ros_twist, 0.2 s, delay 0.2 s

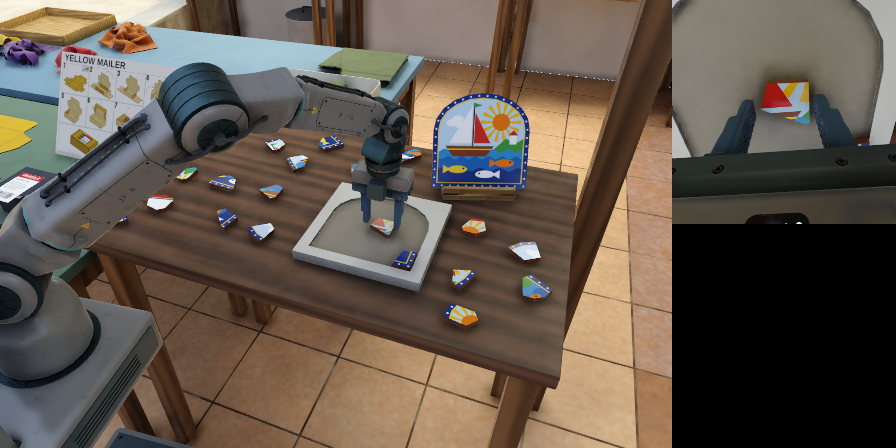R 498 -466 45, 1 0 -100, -12 -99 0, 54. Base. Camera -323 -623 690, 75 23 -62, 27 -96 -3

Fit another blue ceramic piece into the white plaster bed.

twist: {linear: {x: -0.017, y: 0.246, z: 0.025}, angular: {x: 0.00, y: 0.01, z: -0.11}}
gripper: {position: 0.070}
cmd_vel: {linear: {x: 0.000, y: 0.000}, angular: {z: 0.00}}
